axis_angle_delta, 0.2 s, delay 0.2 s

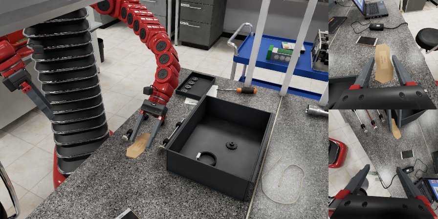R 675 -7 283, 17 40 -90, 95 17 26, 80. L 726 248 135, 55 -56 -62, -72 -70 -1, 53. Camera 1351 132 732, -77 24 -59, 30 95 1

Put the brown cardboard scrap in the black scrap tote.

right position: 0.0 0.0 0.0
left position: 0.4 12.4 3.0; rotation: -0.04 0.00 1.00 21.3; gripper: 4.3
